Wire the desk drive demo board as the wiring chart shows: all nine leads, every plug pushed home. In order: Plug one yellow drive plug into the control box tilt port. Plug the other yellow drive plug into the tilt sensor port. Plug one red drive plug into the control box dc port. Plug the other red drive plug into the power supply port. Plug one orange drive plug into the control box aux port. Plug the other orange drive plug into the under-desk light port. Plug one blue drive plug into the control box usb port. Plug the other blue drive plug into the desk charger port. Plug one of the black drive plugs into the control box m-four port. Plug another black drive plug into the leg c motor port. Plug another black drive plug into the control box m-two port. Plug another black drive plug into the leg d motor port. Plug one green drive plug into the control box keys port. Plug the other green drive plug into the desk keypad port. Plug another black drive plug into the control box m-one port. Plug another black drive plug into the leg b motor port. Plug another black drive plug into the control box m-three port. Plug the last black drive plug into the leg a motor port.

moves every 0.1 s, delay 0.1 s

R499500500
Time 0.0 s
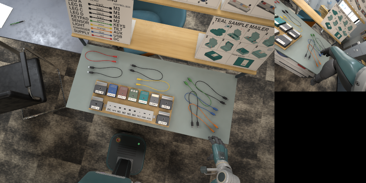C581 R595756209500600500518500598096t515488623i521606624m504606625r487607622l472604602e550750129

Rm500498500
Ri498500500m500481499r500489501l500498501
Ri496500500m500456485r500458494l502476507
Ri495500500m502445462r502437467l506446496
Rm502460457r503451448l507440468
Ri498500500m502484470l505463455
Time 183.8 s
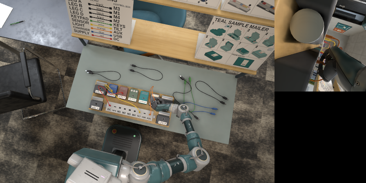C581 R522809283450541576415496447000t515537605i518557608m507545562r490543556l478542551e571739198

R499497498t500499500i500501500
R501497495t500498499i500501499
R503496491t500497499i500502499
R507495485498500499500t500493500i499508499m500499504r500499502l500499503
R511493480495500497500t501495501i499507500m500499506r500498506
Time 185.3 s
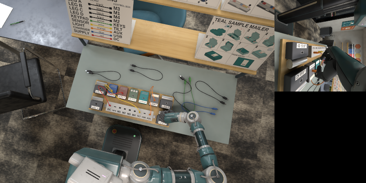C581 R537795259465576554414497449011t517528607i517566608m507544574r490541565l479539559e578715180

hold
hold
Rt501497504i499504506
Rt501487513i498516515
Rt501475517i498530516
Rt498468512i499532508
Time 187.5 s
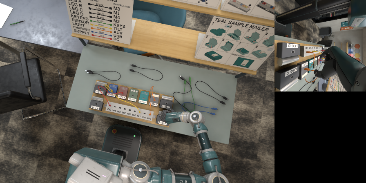C581 R537781259465577554414497449027t515519624i515579625m507544574r490540566l479539559e579710176

Rt500508500i500488500
Rt501508498i501490498r500500499
R498500500t500499500i500499500r500500501
R498500500t500499500i499500500r500500501
Rt501514496i502485496m500500499r500500499l500500499
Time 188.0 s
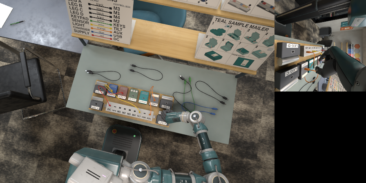C581 R537781259465577554414497448013t515527624i515566625m507544574r490540566l479539559e579710176

Rt500500501i500499500m499500501r500500499l500500501
Rt500506499i501495499m499500500l500499500
Rt499494502i498508502m500500501r500500501l500500501 B500499501
Ri499505501 B498495505
B495488513
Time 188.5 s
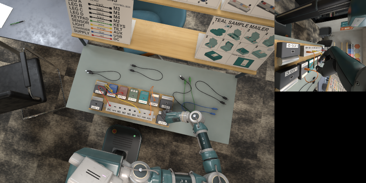C581 R537781259465577554414497448005t515533623i516560624m506544574r490540566l479539559e579710176

B492479522
B490471530
B488464537
B487460543
B486456547
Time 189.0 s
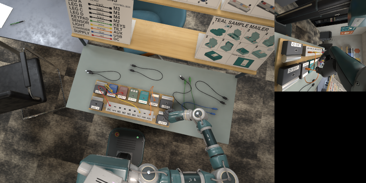C581 R542781260460577550420497440011t515529624i515565625m507544574r490540566l478539560e589710180

B485455549
B485455548
B486458545
B487461541
B489467535
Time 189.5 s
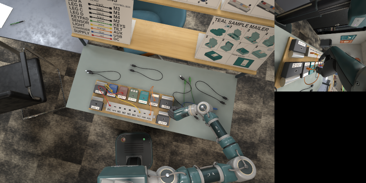C581 R548781263452577542431497427011t515529624i515565625m507544574r490540566l478539560e608710193

B491474528
R498499499500500500500 B494483519
B497491510
hold
hold
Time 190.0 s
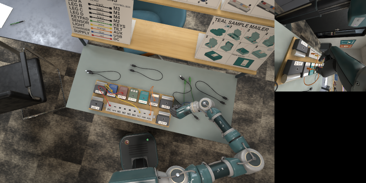C581 R550781264448577538437497422011t515529624i515565625m507544574r490540566l478539560e618710201

hold
hold
hold
hold
hold
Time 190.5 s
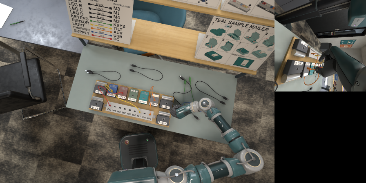C581 R550781264449577539437497422011t515529624i515565625m507544574r490540566l478539560e617710200

hold
R518499501496497495500
R538498503492494489500
R552498505488491483500
R555498506485489479500
R553497506484488475500
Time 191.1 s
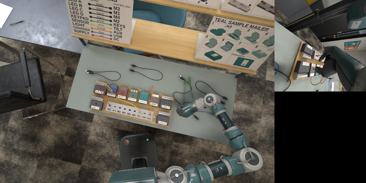C581 R564781265457586527443497418011t515529624i515565625m507544574r490540566l478539560e617711203

R550498505484487473500
R547499505485486472500
R545499504486486472500
R540499503489488473500e487503527
R536499502491489475500e489491524
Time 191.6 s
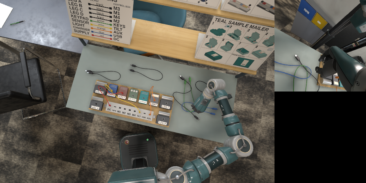C581 R592781267497600496462495408011t515529624i515565625m507544574r490540566l478539560e611717217

R538500502492489475500e489485524
R543503503492488472500e487489525
R545512503492487470500e485498523
R542527502494487471500
R532542501495488474500
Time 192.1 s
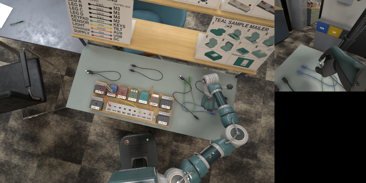C581 R615783269544589485479494403011t515529624i515565625m507544574r490540566l478539560e605713229

R517553499497490480500
R505554498499493486500
R500547498
R499532498
R499515498
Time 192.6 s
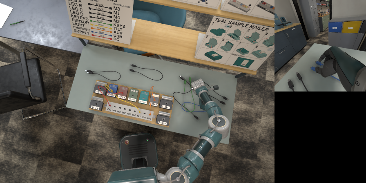C581 R625807270570570488490493401011t515529624i515565625m507544574r490540566l478539560e594727238

hold
hold
hold
hold
R513509497502500500500
